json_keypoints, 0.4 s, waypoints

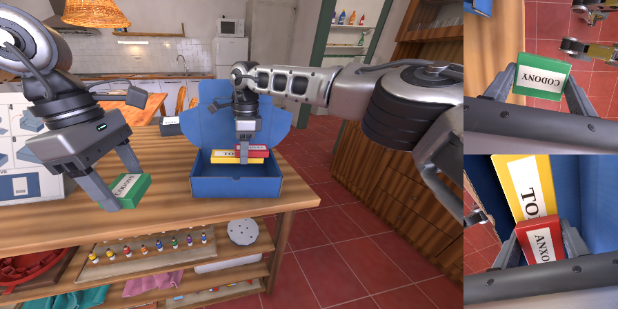R 552 -34 101, -1 0 -100, 100 0 -1, 53. L 350 183 153, 0 -20 -98, -100 0 0, 68. Base. Head 0 30. Camera 131 0 344, 87 0 -50, 0 -100 0
{"right": {"points": [552.9, -33.8, 221.5, 515.4, -33.8, 101.7, 588.9, -33.9, 101.2]}, "left": {"points": [349.2, 207.3, 270.1, 305.9, 182.7, 152.4, 393.5, 182.8, 152.8]}, "base": [0.0, 0.0, 0.000], "head": [-0.001, 0.523]}

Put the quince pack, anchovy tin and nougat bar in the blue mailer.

{"right": {"points": [562.4, -30.3, 154.2, 527.5, -30.3, 34.2, 597.4, -30.4, 34.3]}, "left": {"points": [349.0, 207.3, 270.5, 307.5, 182.6, 152.9, 391.4, 182.7, 153.2]}, "base": [0.2, 0.0, 0.000], "head": [-0.002, 0.524]}
